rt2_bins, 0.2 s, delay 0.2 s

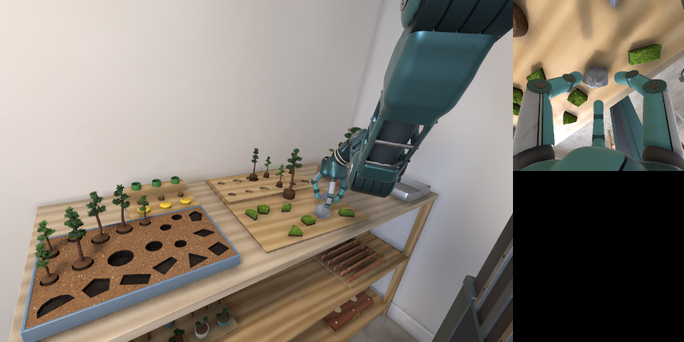R 257 -457 78, 0 0 -100, -98 19 0, 57, tips 0 -37 153, 32 18 153, -32 18 153. Base. Camera 94 365 477, 46 -81 -37, -84 -53 10

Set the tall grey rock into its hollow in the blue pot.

0 128 128 113 128 128 128 174 128 131 128 124 126 128 132 126 128 128 128 128
